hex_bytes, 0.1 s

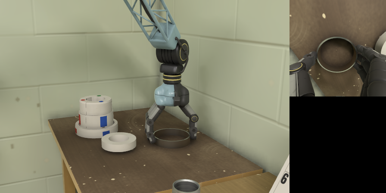R 87 398 1076, 0 100 0, -100 0 -4, 122, tips 0 -75 176, 30 62 178, 0 70 178, -30 62 178. Camera 1206, 0 24 97, 100 0 0

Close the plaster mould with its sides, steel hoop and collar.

8008008008008008005188008458008007AD7FE8007C57FE8007AC7FE
